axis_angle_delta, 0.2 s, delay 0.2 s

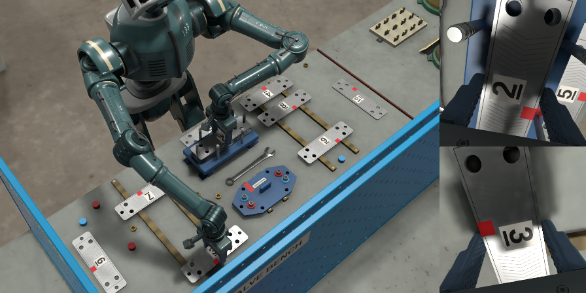R 611 -232 840, 0 1 -100, -100 -3 0, 63. L 312 47 908, 0 2 -100, -100 1 0, 63. Base. Camera 1197 -698 2364, -47 39 -80, 64 77 0

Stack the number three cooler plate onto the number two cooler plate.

right gripper: 5.3
left position: 0.0 0.0 -2.2; rotation: -0.50 -0.85 -0.15 0.1; gripper: 5.3
